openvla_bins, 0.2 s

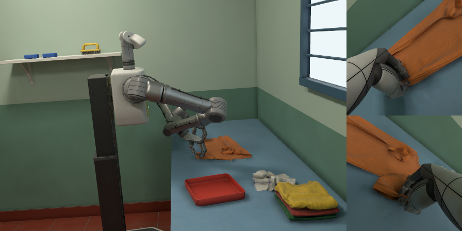R 143 230 1968, 12 97 21, 98 -8 -19, 2, tips 18 46 130, 24 61 133, 6 66 134, -12 65 132. L 176 163 2256, 13 97 23, -99 14 -5, 2, tips 18 -45 130, 24 -61 133, 7 -66 133, -11 -65 131. Base. Camera 1482, -7 -97 -22

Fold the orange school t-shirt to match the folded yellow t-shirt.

129 128 128 128 128 128 1 128 129 128 127 127 128 128 128 128 128 126 128 129 127 128 128 128 128 0 128 126 127 127 130 128 128 130 128 128 129 128 128 128 128
